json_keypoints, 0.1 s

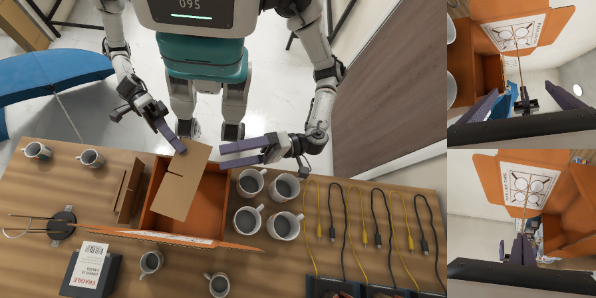R 433 -4 999, 69 73 0, 0 0 -100, 2. L 445 114 998, 30 -95 0, 0 0 100, 128. Base. Camera 629 123 1559, -35 -2 -94, -11 99 2
{"right": {"points": [350.8, -91.2, 999.2, 433.3, -4.0, 1010.1, 433.3, -4.0, 988.4]}, "left": {"points": [408.8, 228.6, 997.8, 445.2, 114.4, 1071.9, 445.5, 114.3, 923.9]}, "base": [0.0, 0.0, 0.000]}

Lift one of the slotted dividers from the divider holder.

{"right": {"points": [350.9, -91.4, 999.5, 433.3, -4.2, 1009.4, 433.3, -4.2, 989.4]}, "left": {"points": [410.1, 224.8, 997.8, 446.6, 110.6, 1071.9, 446.9, 110.5, 923.9]}}
